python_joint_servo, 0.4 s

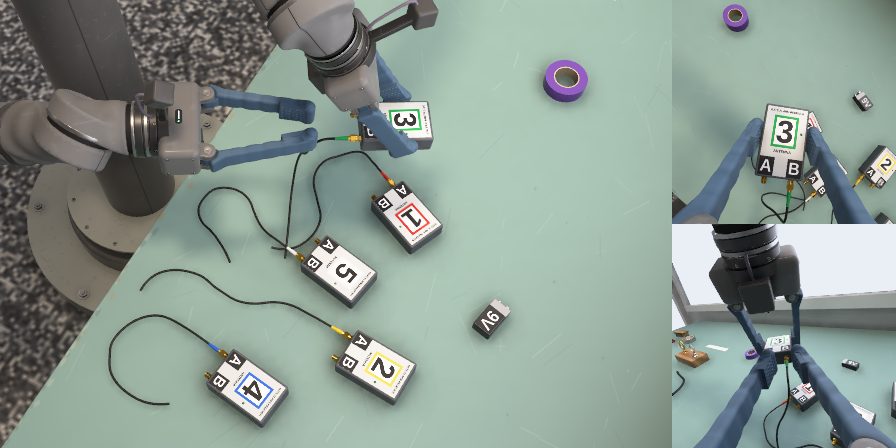R joints 6 12 -20 120 -141 49 -44, 533 16 201, 63 77 -9, 77 -63 0, 19. L joints 93 20 -99 92 111 -118 -17, 592 112 174, 27 33 -90, 77 -64 0, 53. Camera 952 -343 1081, -31 31 -90, 69 72 1
right.servo_j([0.097, 0.211, -0.351, 2.100, -2.463, 0.850, -0.762])
right.gripper.move(0.019)
left.servo_j([1.615, 0.341, -1.730, 1.612, 1.931, -2.054, -0.300])
left.gripper.move(0.053)

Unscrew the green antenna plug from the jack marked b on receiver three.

right.servo_j([0.132, 0.159, -0.396, 1.969, -2.425, 0.773, -0.816])
right.gripper.move(0.015)
left.gripper.move(0.044)
